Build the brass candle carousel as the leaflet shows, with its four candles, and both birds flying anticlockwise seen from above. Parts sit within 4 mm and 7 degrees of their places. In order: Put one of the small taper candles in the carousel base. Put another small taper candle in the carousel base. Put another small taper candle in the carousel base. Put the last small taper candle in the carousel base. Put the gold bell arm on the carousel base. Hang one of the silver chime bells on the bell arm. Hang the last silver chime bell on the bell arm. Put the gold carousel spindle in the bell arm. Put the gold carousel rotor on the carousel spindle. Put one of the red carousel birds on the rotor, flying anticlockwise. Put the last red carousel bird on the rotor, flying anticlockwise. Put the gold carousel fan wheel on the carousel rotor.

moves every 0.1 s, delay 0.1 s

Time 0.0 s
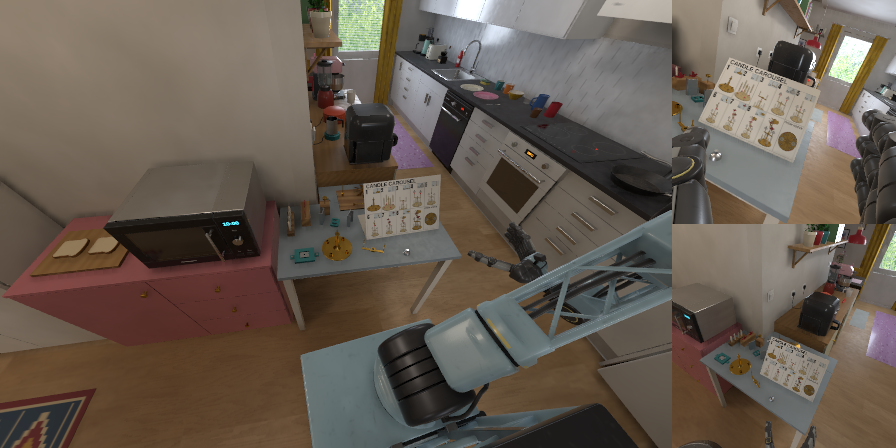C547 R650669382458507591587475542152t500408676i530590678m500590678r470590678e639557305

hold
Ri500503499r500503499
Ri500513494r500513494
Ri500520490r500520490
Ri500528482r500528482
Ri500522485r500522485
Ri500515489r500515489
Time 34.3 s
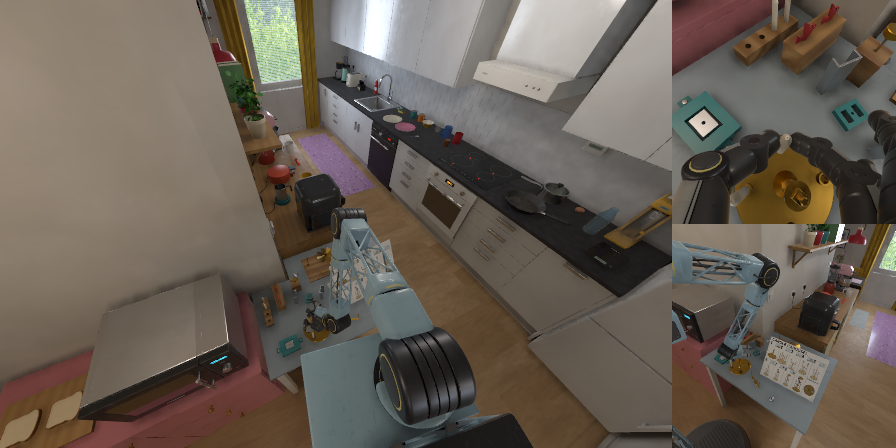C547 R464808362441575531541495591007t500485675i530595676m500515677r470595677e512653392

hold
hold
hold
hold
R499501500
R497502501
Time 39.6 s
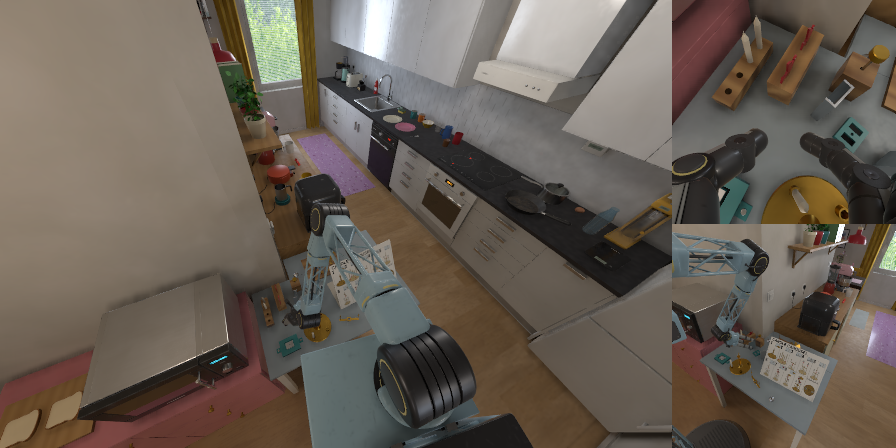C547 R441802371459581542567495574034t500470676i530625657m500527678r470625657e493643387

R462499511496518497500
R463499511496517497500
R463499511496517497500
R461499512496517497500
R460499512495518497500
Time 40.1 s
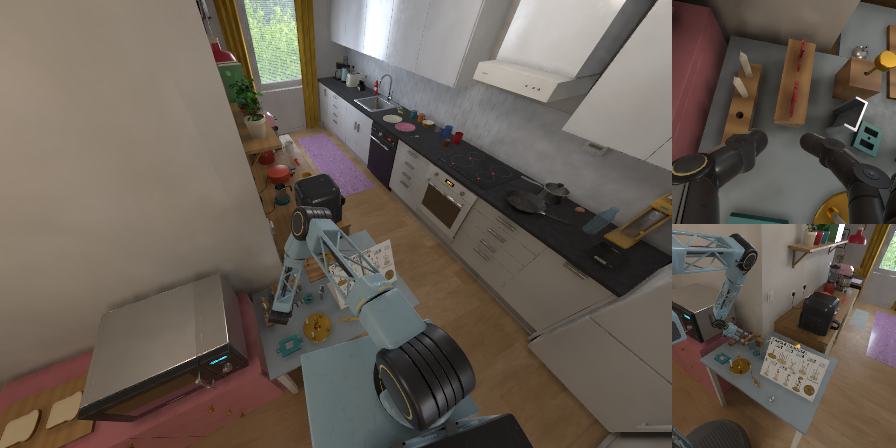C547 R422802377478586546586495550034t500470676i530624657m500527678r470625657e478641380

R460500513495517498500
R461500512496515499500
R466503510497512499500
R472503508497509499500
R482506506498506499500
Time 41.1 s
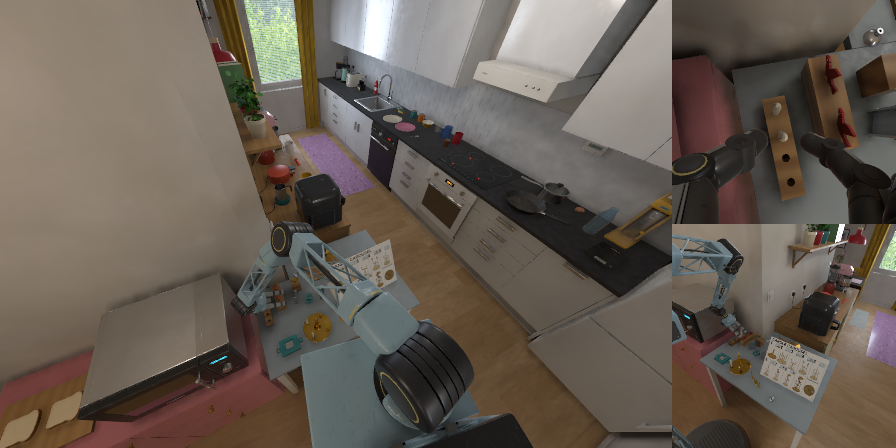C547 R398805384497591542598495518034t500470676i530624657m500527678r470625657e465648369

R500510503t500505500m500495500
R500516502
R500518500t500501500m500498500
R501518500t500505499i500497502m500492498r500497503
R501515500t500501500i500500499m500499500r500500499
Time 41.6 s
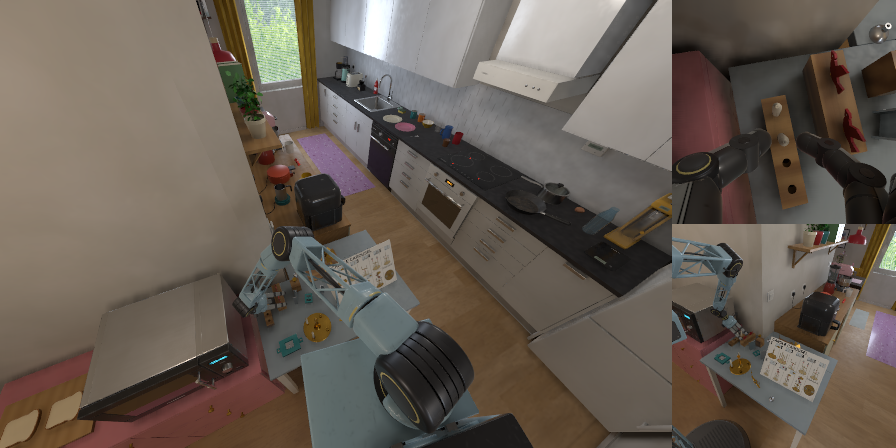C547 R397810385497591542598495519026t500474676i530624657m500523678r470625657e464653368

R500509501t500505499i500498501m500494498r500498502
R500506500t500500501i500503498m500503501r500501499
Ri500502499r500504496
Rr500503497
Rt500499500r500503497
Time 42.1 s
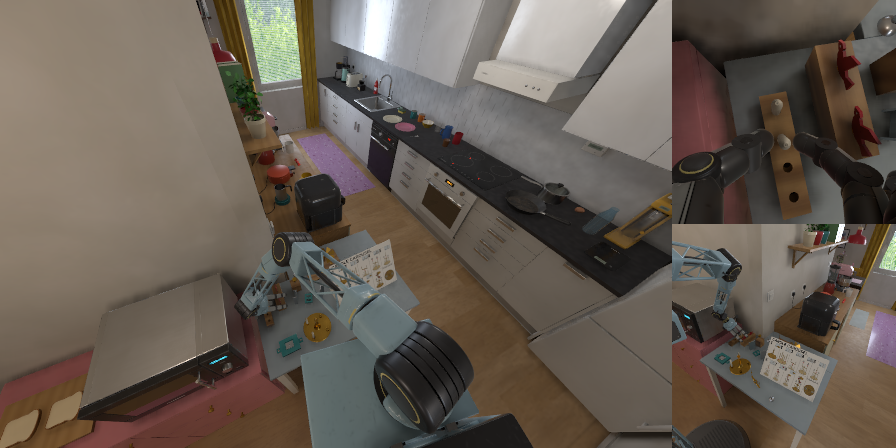C547 R398815385497591542598495519021t500477676i530625657m500521678r470623659e464657367

hold
Rr500504496
Rt500504500m500497500r500503497
Rt500505500m500495500
Rt500505500
Rt500505500m500495500
Rt500505500m500495500
Rt500505500m500495500
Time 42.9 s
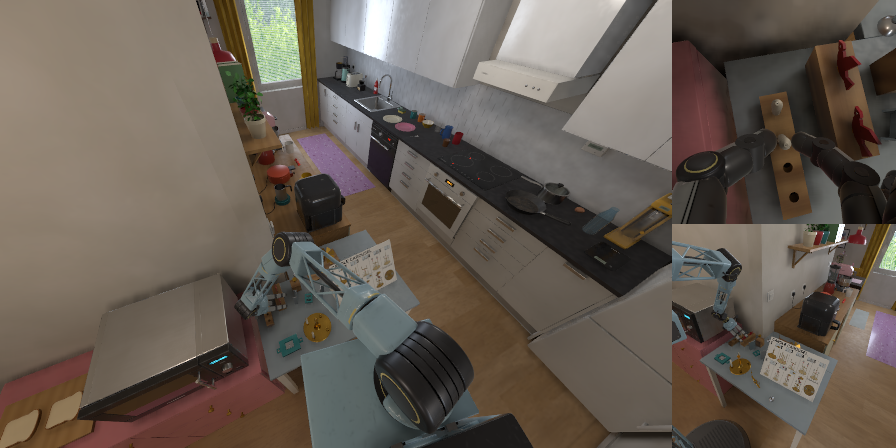C547 R398815385497590542598495519013t500481676i530625657m500517678r470621660e464657367

Rt500505500m500495500
Rt500503499i500499501m500495498r500503497
Rt500506497i500496504m500489495r500500499
Rt500510495i500493506m500483492r500496503
R500497500t500511495i500491507m500483492r500493505
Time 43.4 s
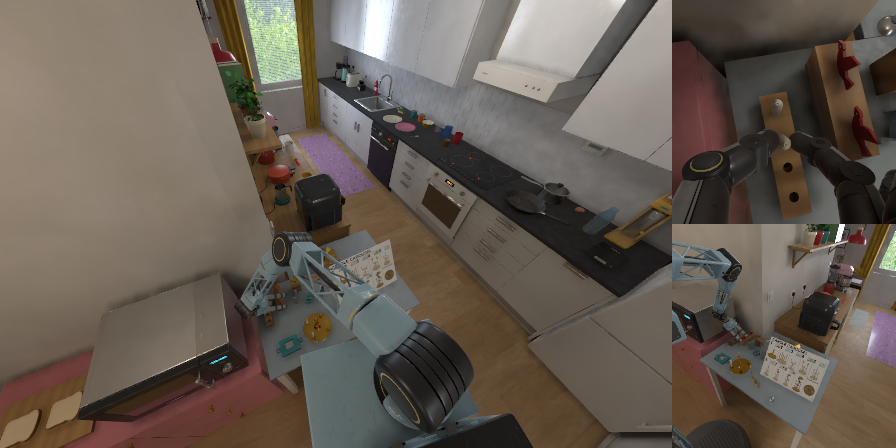C547 R398815385497590542598495519008t500484676i530624658m500514678r470620661e464657367

R500490500t500512495i500490508m500482492r500494504
R500481500i500493505r500496502
R501473500i500497502
R504464500500502500500i500498501r500502499
R508456499500503500500i500497502
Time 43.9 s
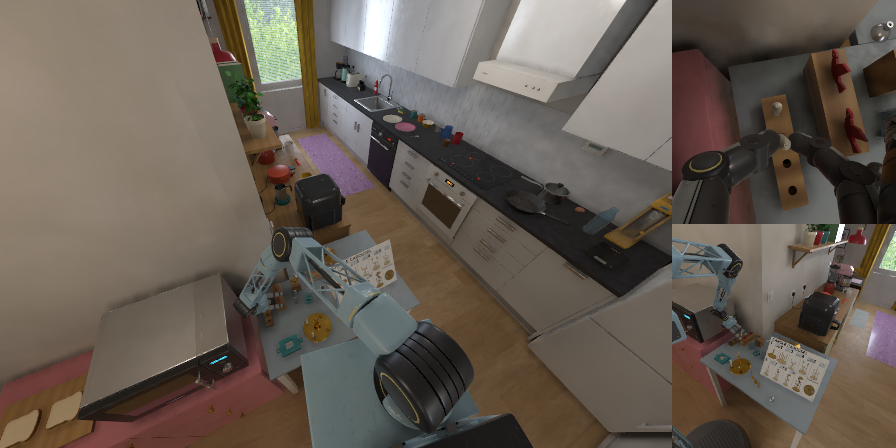C547 R398809385496590543598495519006t500485676i530609669m500514678r470605672e464651369

R516454497500505500500i500496503
R528458495500506499500
R540469493499507499500
R549482492499507499500i500501499
R555494491499507499500
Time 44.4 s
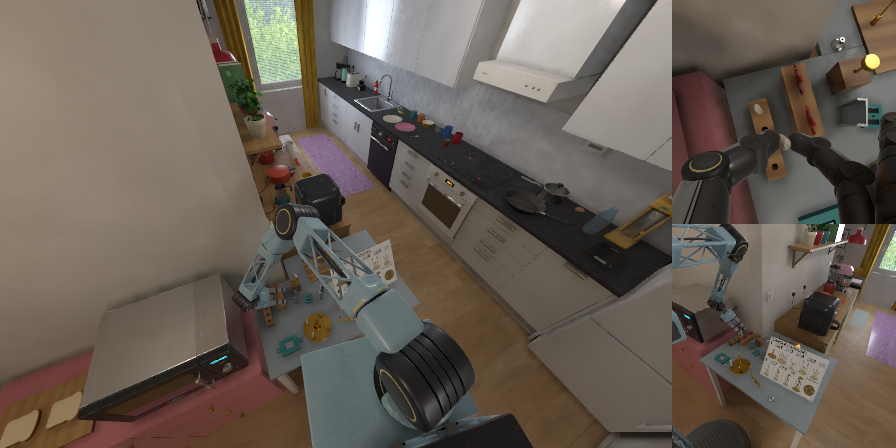C547 R408788383499590543599496511006t500485676i530606672m500514678r470608670e471631376

R556499491500507499500
R556501491500508499500i500499501
R555500490500508499500i500496502
R555500491500508499500i500497502
R555500491500508499500i500500499e528500514
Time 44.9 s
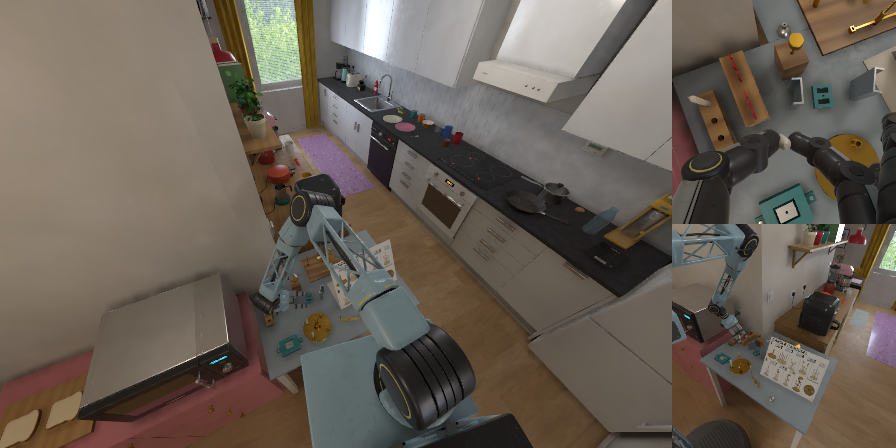C547 R436786379505591542600495498006t500485676i530606672m500514678r470608670e483626383

R555501491500508499500i500499500
R555502490499508500500
R553507491500507500500i500495503
R551516491500507499500
R542527493500506499500
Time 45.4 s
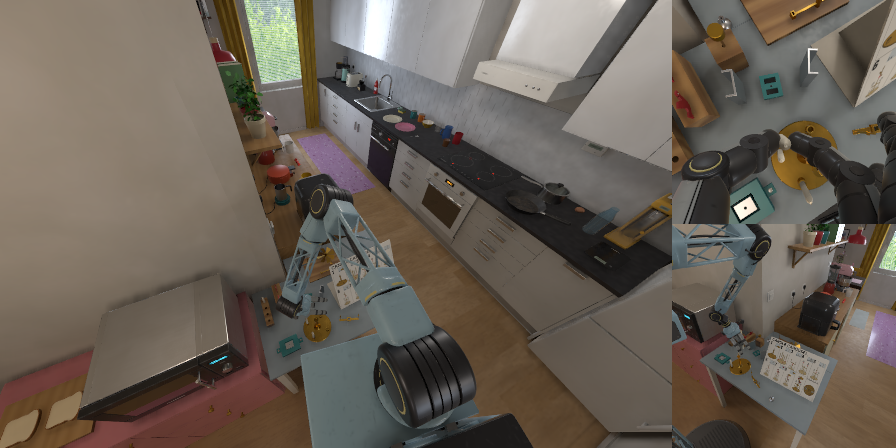C547 R463787374510591541599496485006t500485676i530602673m500514678r470608670e497627390

R529536495500505499500
R518538497500504499500
R509534498500504500500
R504526499
R501518499
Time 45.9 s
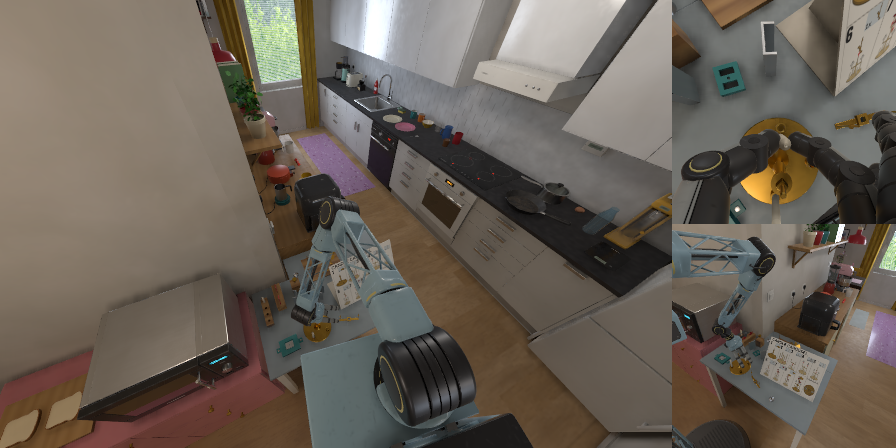C547 R477803372515591540597495476006t500485676i530599675m500514678r470608670e503642391

R500509500500500500500
hold
R500500500
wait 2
R500500501
R500500503
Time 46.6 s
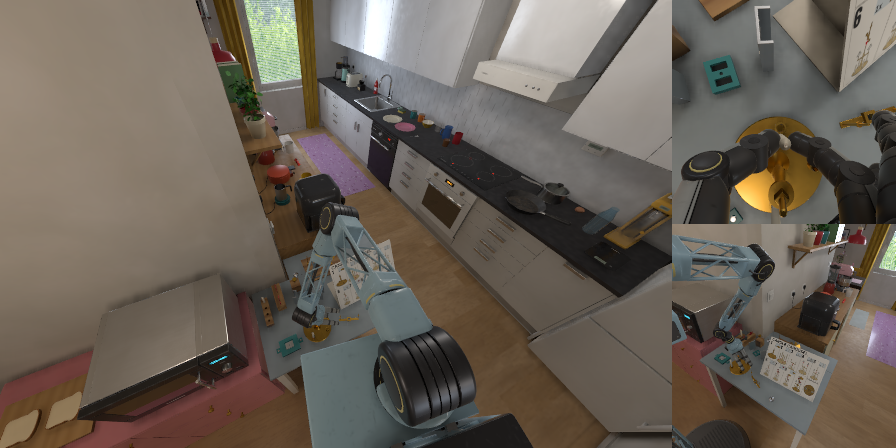C547 R478809371515591540597495475006t500485676i530599675m500514678r470608670e503647391

R501501504
R501501505
R501501505
R501501505
R502501505499500500500
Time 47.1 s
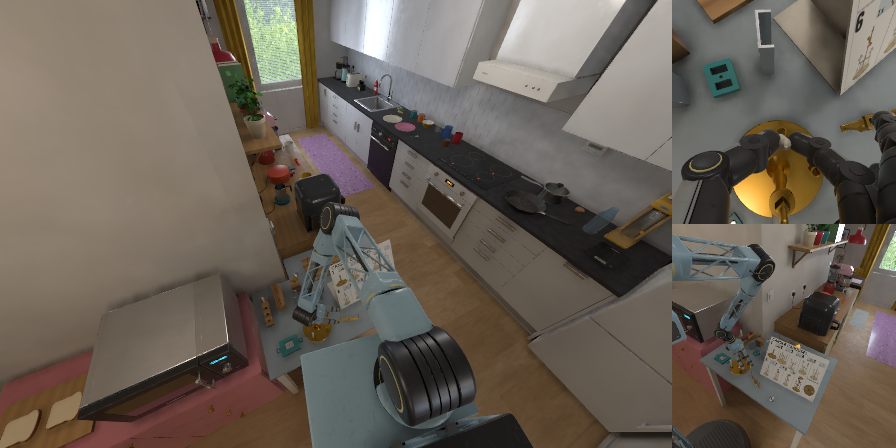C547 R478809373515591540597495475006t500485676i530599675m500514678r470608670e504647391

R501501505
R501502504
R501504501
R501506500
R500506500
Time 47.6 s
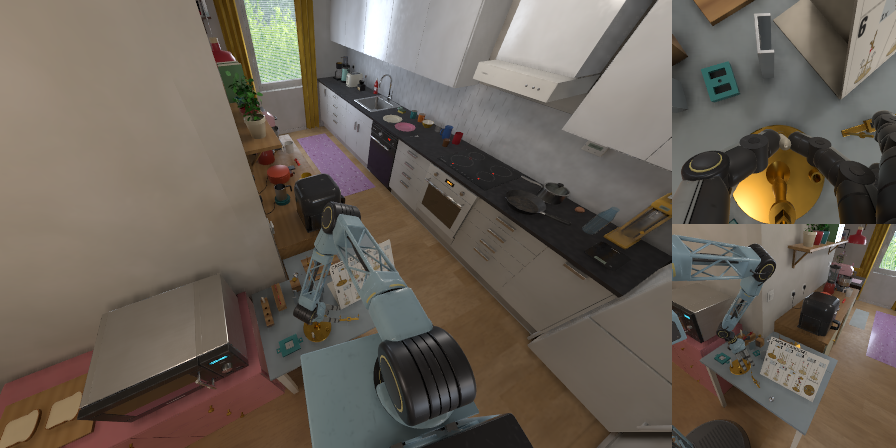C547 R478810375515591539597494475006t500485676i530599675m500514678r470608670e505647391

R500506500
R500506500
R500506500
R500506499
R500506499
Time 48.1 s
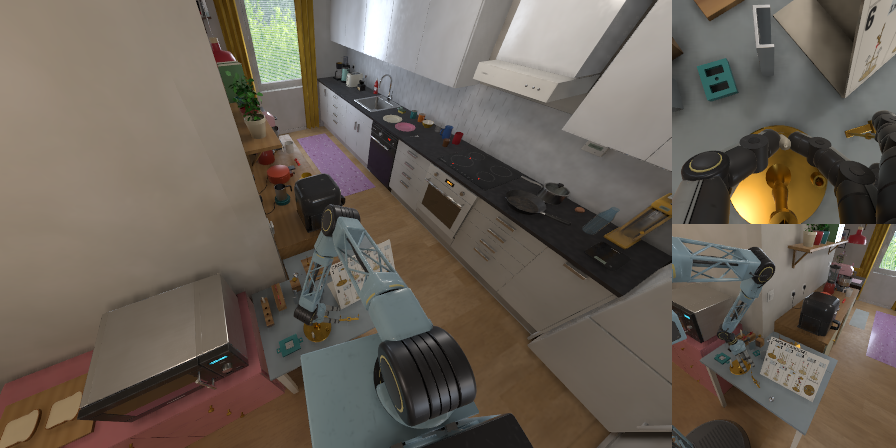C547 R478813375515591539597494475006t500485676i530599675m500514678r470608670e504650391

R500506499
R500504500
R500499500
hold
R500500501
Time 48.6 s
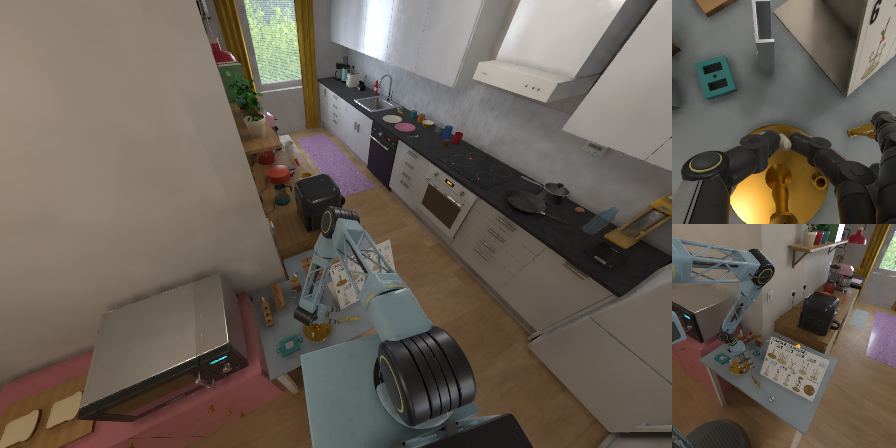C547 R478815375515591539597494475006t500485675i530599675m500514678r470608670e504651391

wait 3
Rt500505498m500491497
Rt500499500m500499500
Rm500501500
hold
Rt500499500m500501500
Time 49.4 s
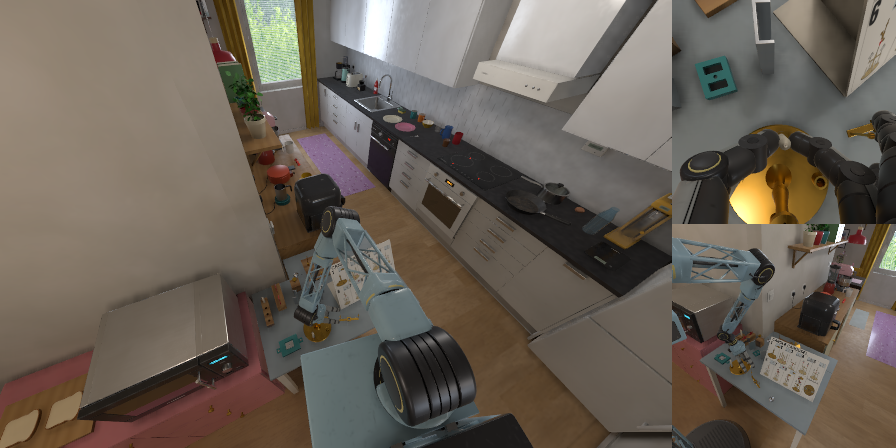C547 R478814375515591539597494475009t500483676i530599675m500515678r470608670e504651390

hold
Rt500495500i500502499m500504500r500501499
Rt500490500i500513492m500509500r500508494
Rt500488500i500515491m500511500r500511492
Rt500491500i500514491r500511492
Ri500511491r500506495
Ri500510491r500509492
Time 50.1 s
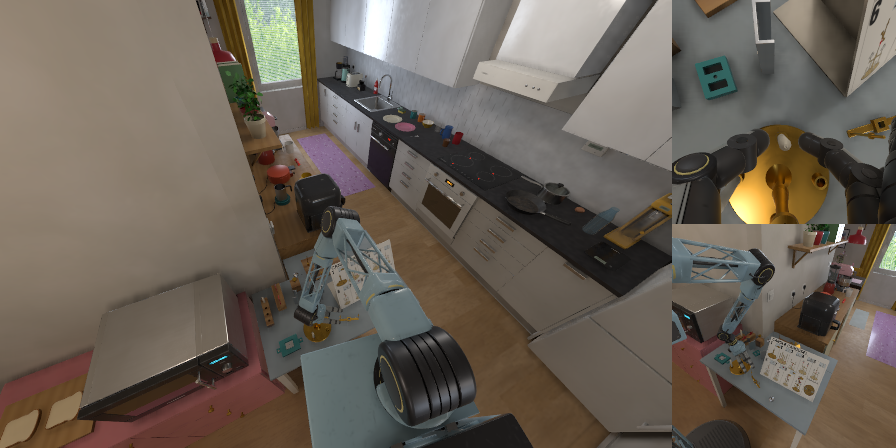C547 R478815375515591539597494475032t500471676i530615665m500527678r470616664e504651390

Ri500509492r500507494
R500499500i500510491r500507494
R501496500
R501491500i500505496
R499483500i500505496
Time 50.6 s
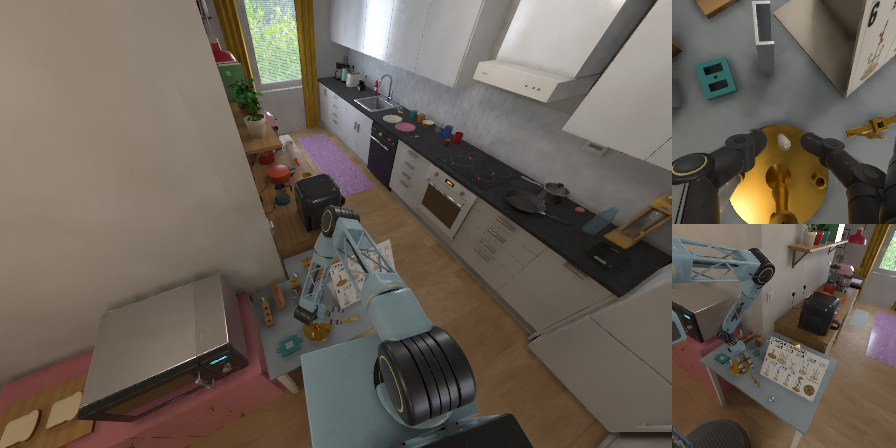C547 R478814375515591539597495475034t500470676i530621660m500528678r470624657e504650391

R498474500500498500500
R489469503499494500500i500502498
R476469506499489500500
R461475509499486500500
R452485511498483500500
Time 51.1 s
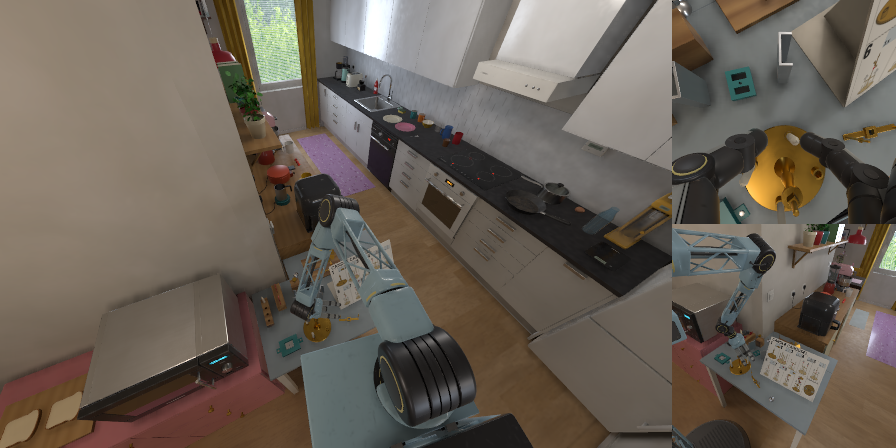C547 R472800377511591540599495486034t500470676i530623659m500528678r470624657e502638392

R449494512498482500500
R450498512498481500500i500503497
R451499511498481500500
R452499511498481500500
R454499511498481500500
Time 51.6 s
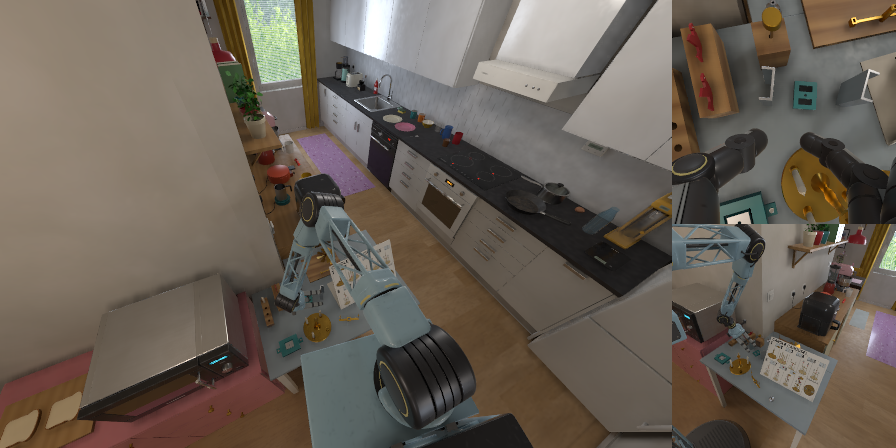C547 R446798382499593538598494518034t500470676i530623659m500528678r470624657e489630386

R455499511498481500500
R454499511498481500500
R453499511498481500500
R451499512498481500500
R451499512498481500500
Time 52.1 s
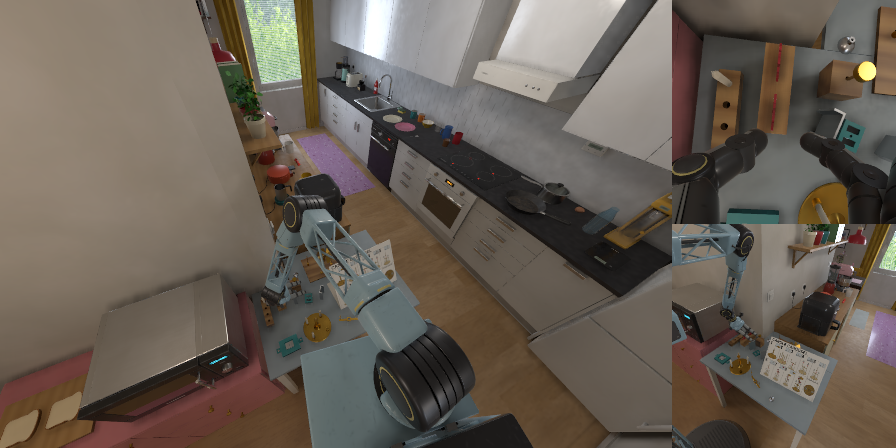C547 R423798388488594532587494550034t500470676i530622659m500528678r470624657e476627379

R450500512498482500500
R451503511499484499500
R456506510499486499500
R465511507499489500500
R477513506500493500500
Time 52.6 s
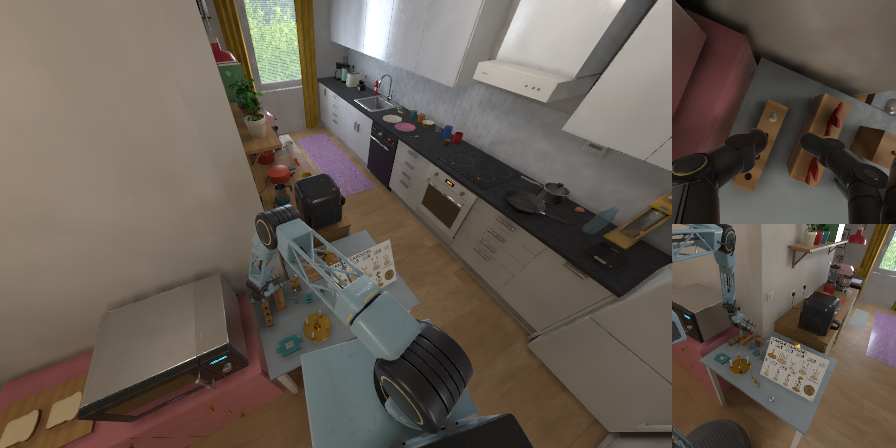C547 R399800393481595525569495572034t500470676i530622659m500528678r470624657e458628366

R488513504500495500500
R495510502
hold
hold
hold
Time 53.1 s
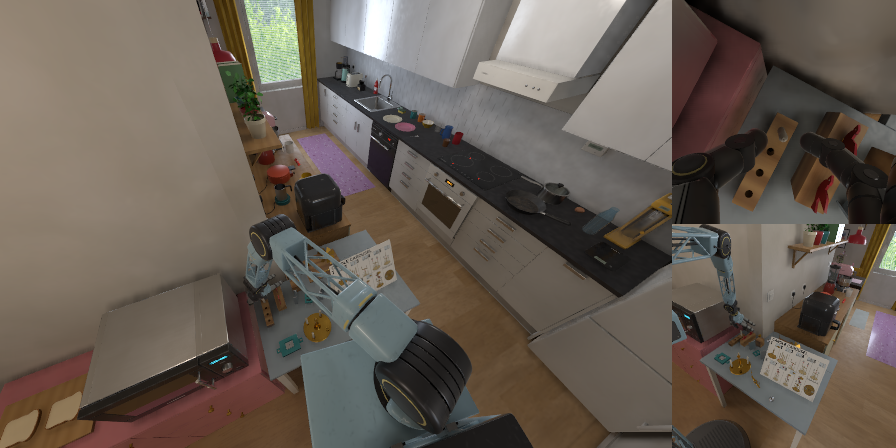C547 R394805395480595523564495576034t500470676i530622659m500528678r470624657e453634361

hold
R501505500t500501500i500502498m500498500
R501510500t500505500m500495500
R501516499m500495500
R500518500t500501500m500499500
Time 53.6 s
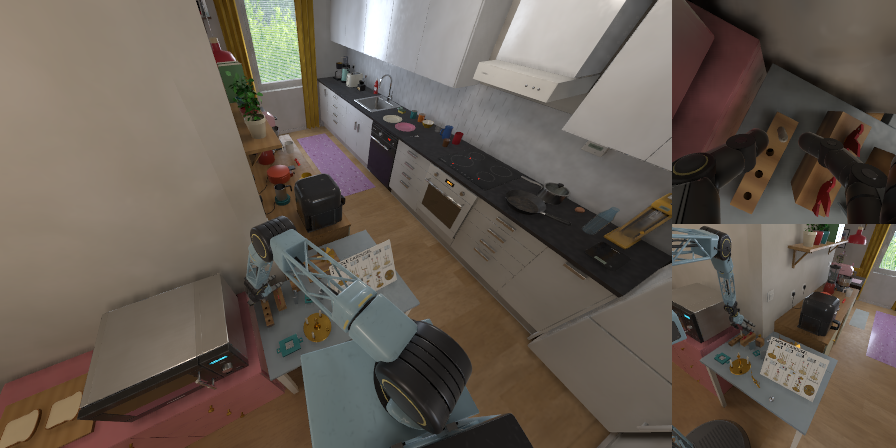C547 R394807394480595524565495576029t500472676i530622660m500525678r470624657e453636361

R501519500t500503499i500502498m500494498r500499501
R500515501t500501500i500503497m500499500r500500499
R500510500t500502500m500496499r500499500
R499506500t500506498i500501499m500491497r500495504
Rt500510497i500496503m500485495r500494505
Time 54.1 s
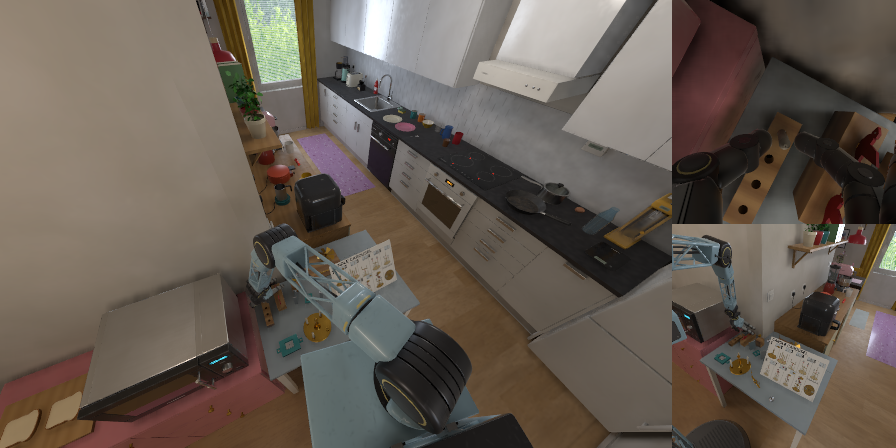C547 R394815394480595523565495576022t500475675i530620661m500521677r470623658e454644360

Rt500500501i500505496m500503501r500502499
R501500500i500505496
Rt500495502i500506495m500511503
Rt500497501i500505496m500505502
Ri500503497m500501501
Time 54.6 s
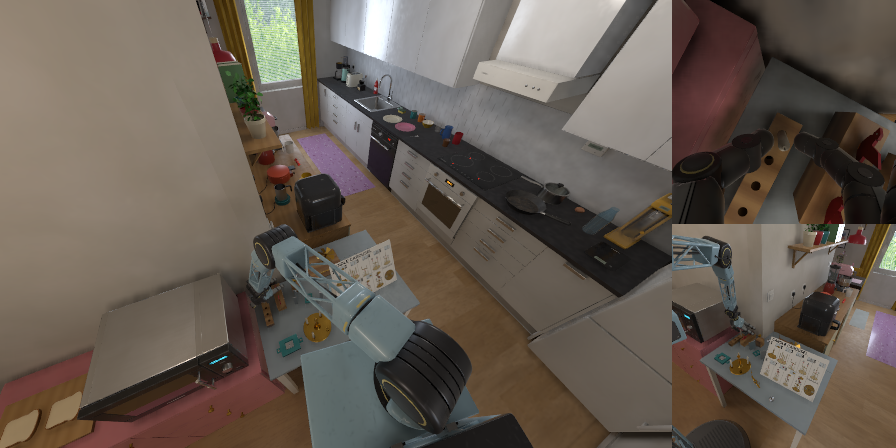C547 R394815395479595524565495576022t500476676i530622659m500522678r470625657e454645360

hold
Ri500502498
Rt500501500m500498500
Rt500505500m500495500
Rt500506500m500494500
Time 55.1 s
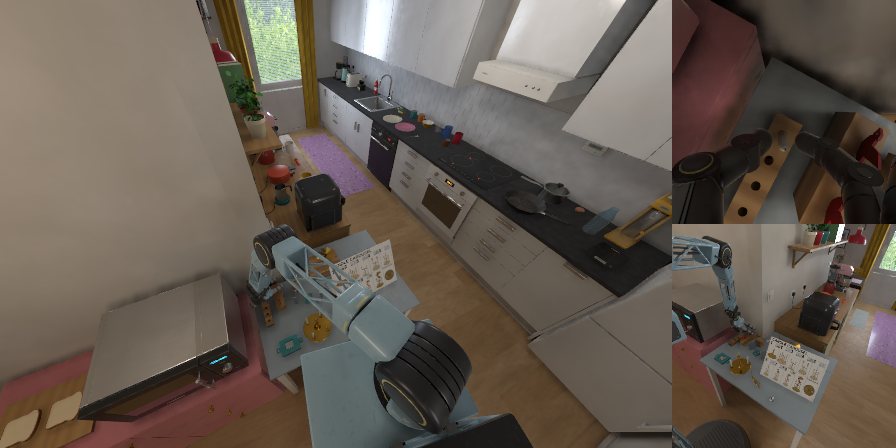C547 R394815395479595524565495576022t500476676i530622659m500521679r470625657e454645360

Rm500494500
Rt500506500m500494500
Rt500506500m500494500
Rm500494500
Rt500503498i500502498m500493497r500499501
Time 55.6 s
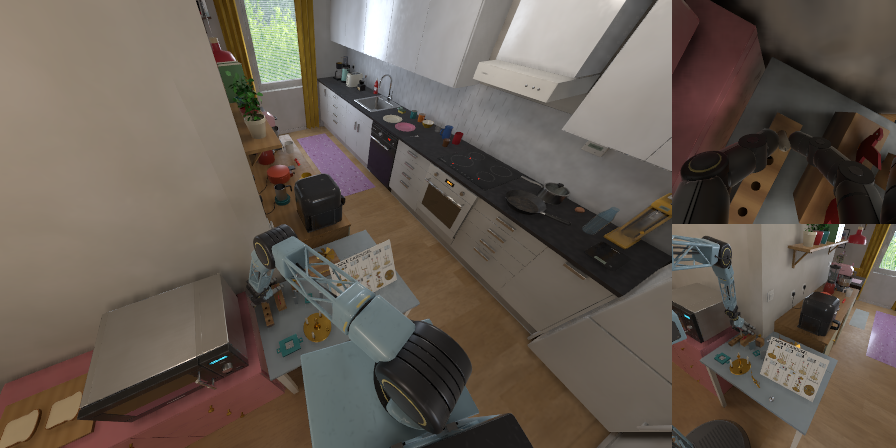C547 R394815395479595524565495576008t500483677i530622659m500515679r470625657e454645360

Rt500507496i500499501m500486493r500495504
Rt500511494i500494505m500481490r500493506
Ri500492507r500493506
R500495500t500512495i500491507m500482492r500492506
R500489500i500492506r500492506
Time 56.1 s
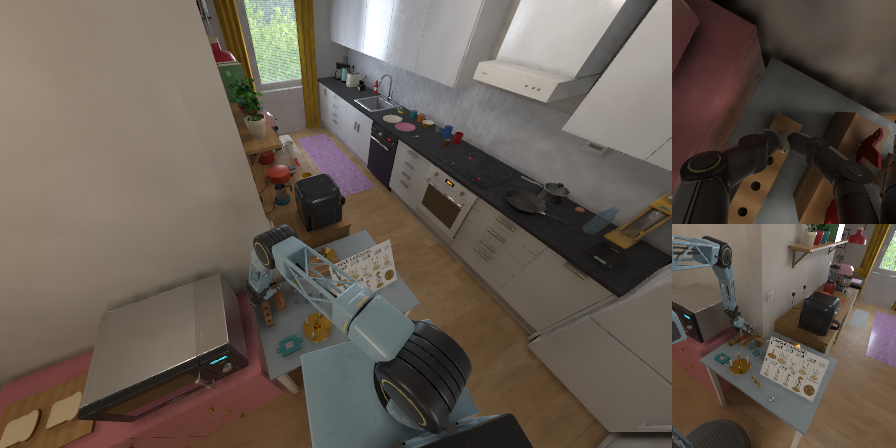C547 R394815395479595524565495576006t500484675i530616664m500513678r470618663e454645360

R500479500r500492506
R501471499i500497502r500492505
R503461495500501500500r500492505
R506455491500502500500
R512455481500503499500t500511496i500499500r500494503
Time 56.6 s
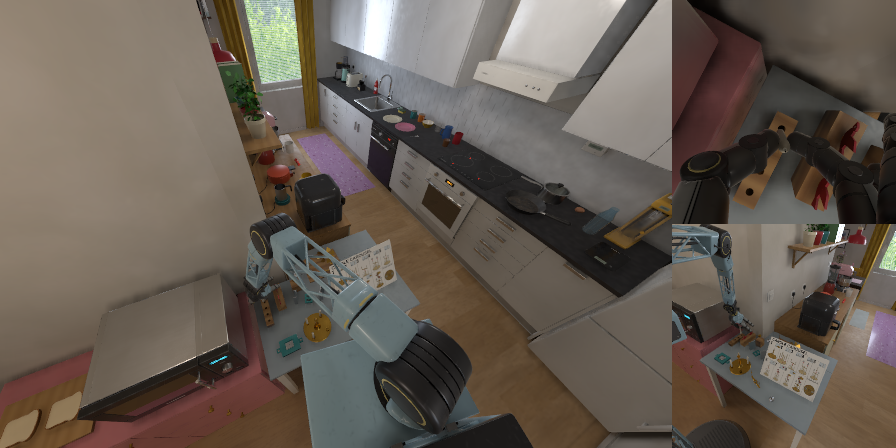C547 R394802393479595524565495576006t500484675i530608670m500513678r470606671e454633361

R520461471499503499500
R525473460i500498501r500496502
R530485456499503500500i500494503r500495502
R533494454499503500500
R534498455500503500500
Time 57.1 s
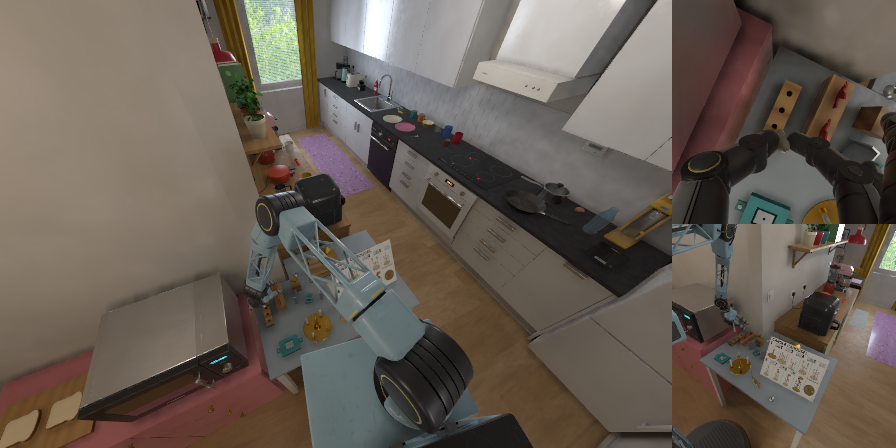C547 R405787376480595525569495573006t500484675i530604672m500513678r470598675e461615367

R537501456500503499500i500495503r500497501
R540502458499504499500
R543501462499504500500
R547501468499504500500
R550501473499503500500
